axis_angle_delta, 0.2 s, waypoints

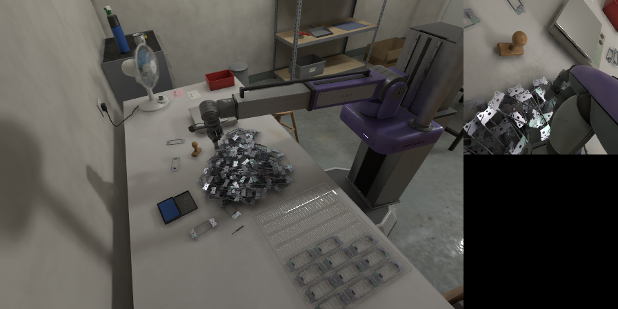R 797 -50 119, -11 27 -96, 1 -96 -27, 24, tips 16 18 106, 17 78 106, 6 36 87, -9 31 78, -18 33 70. Base. Camera 860 778 819, -12 -73 -68, -97 23 -9

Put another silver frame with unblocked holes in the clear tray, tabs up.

position: 1.0 -0.3 -1.4; rotation: -0.17 0.02 0.99 3.2; gripper: 2.1; thumb: 0.0 0.1 0.0; index: 0.0 -0.1 -0.1; middle: 0.0 -0.1 -0.1; ring: 0.0 0.0 -0.1; little: 0.0 0.0 0.1
base: 0.0 0.0 0.0
